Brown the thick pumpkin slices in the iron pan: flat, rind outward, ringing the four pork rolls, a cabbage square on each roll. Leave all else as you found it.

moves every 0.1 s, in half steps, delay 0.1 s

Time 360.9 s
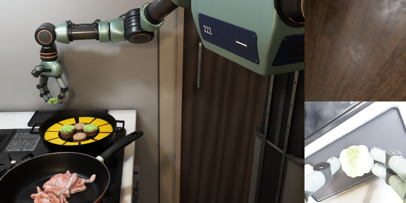C524 R405629558499600499412499548039t500472646i512527647m488529647e485567563 L562732376495599487593510535126t500575645i512426647m488426647e589600399

R521456414502526498500
R517478434500520500500
R509490461498512500500
R505498486
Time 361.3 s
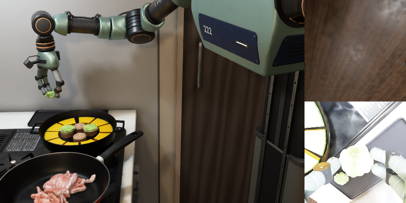C524 R409619541500600501423499564039t500472646i512527647m488529647e485569562 L562732375495599487593510535126t500575645i512426647m488426647e589600399

hold
hold
hold
hold
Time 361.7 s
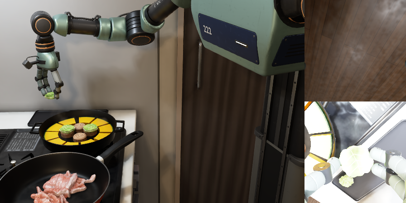C524 R409619539500600500424500565039t500472646i512527647m488529647e485569561 L562732375495599487593510535126t500575645i512426647m488426647e589600399

B497502502
B487507506
B473515512
B461522517
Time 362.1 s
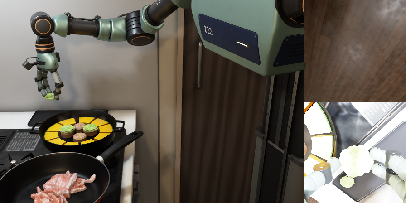C524 R410619538501600500424501565039t500472646i512527647m488529647e487569560 L565732375495599487593509536126t500575645i512426647m488426647e592600399

B454526520
B452526521
B455525520
B464520517
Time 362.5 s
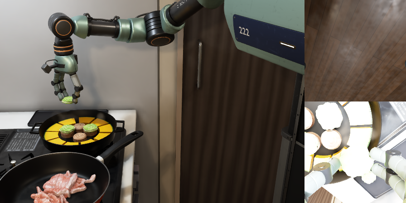C524 R429618527500600500420500560039t500472646i512527647m488529647e503569554 L593732373495599487591510541126t500575645i512426647m488426647e617600399

B476513511
B490505505
hold
hold
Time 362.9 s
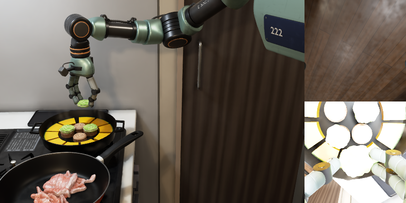C524 R440618520499600500418500557039t500472646i512527647m488529647e512569549 L609732373495599487589510544126t500575645i512426647m488426647e633600399

hold
hold
hold
Rt500503499i500497499m500496499
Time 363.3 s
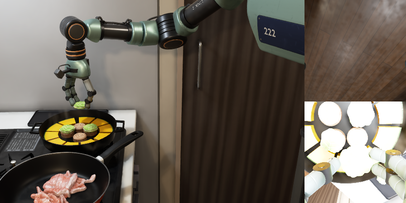C524 R437619520500600500418500557039t500472646i512527647m488529647e512569549 L607732373496599487589509544126t500575645i512426647m488426647e632600399

hold
hold
hold
hold
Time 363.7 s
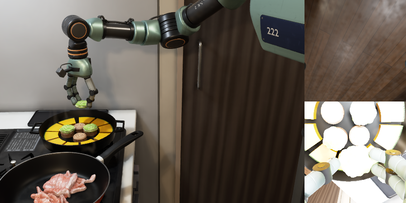C524 R438619520500600500418500557039t500472645i512526646m488528646e512569549 L608732373496599487589510544126t500575645i512426647m488426647e632600399

hold
hold
hold
hold
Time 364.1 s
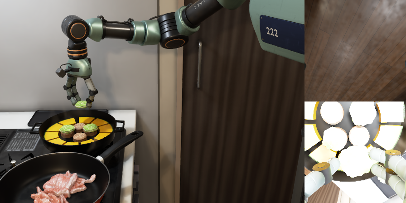C524 R438619520500600500418500557039t500472645i512526646m488528646e512569549 L608732373496599487589510544126t500575645i512426647m488426647e632600399

R502498500500512500500
R502498500500528500500
R504500498500550500500
R504500498500566500500
